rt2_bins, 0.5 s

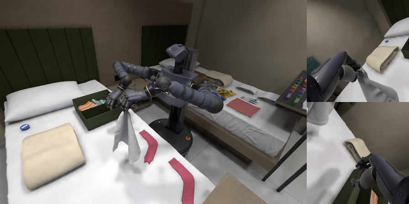R 512 -252 783, 18 -15 -97, 98 6 17, 40, tips 15 19 124, 21 74 126, 4 74 125, -12 75 122, -28 77 109. L 662 45 1001, 30 -27 -91, -68 61 -41, 0, tips 16 -38 125, 22 -53 126, 4 -50 126, -13 -47 121, -28 -49 109. Base. Camera 1055 478 1437, -68 -47 -56, -60 79 7

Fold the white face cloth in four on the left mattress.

0 128 128 128 128 128 128 147 128 128 128 128 128 128 128 128 128 128 128 128 128 128 128 125 117 128 128 128 126 255 128 128 128 128 128 128 128 128 128 128 128 128 128 128 128 128 128 128
